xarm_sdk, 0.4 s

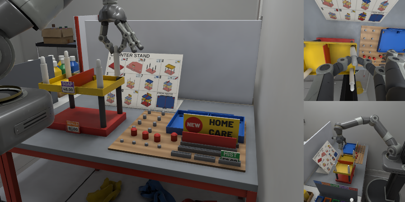R 669 -18 333, 0 -7 -100, -1 -100 7, 11, tips 0 -19 175, 30 102 174, 0 16 177, -30 95 176. Base. Camera -369 -525 491, 90 30 -33, 31 -95 -1
arm.set_servo_cartesian([669.1, -18.4, 332.9, 175.7, -0.1, -0.4])
arm.set_gripper_position(63)
arm.move_thumb(0.0, -19.0, 175.1)
arm.move_index(30.3, 101.7, 174.2)
arm.move_middle(0.0, 15.7, 177.4)
arm.move_ring(-30.3, 95.0, 176.4)
base.move(0.0, 0.0, 0.0)

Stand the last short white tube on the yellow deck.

arm.set_servo_cartesian([668.8, -18.8, 299.6, 175.7, -0.1, -0.9])
arm.set_gripper_position(0)
arm.move_thumb(0.0, -6.9, 170.7)
arm.move_index(30.3, 108.3, 169.3)
arm.move_middle(0.0, -3.3, 168.8)
arm.move_ring(-30.3, 94.6, 176.6)
base.move(0.2, 0.0, 0.0)
